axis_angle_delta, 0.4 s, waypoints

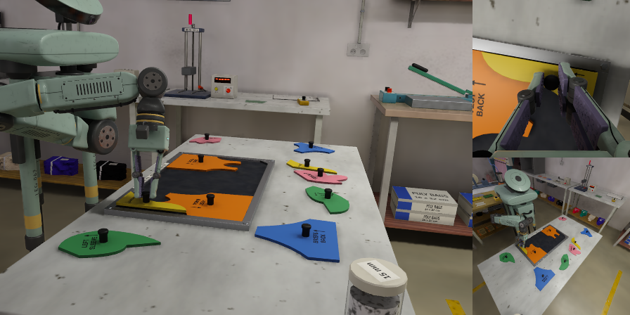R 543 -253 52, 9 -31 -95, -96 -28 0, 18. Base. Camera 999 -1068 387, -28 92 -26, 95 30 4

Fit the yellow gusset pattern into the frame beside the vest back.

position: 0.0 -0.1 -0.5; rotation: -0.05 0.10 0.99 0.8; gripper: 1.5
base: 0.0 0.0 0.0
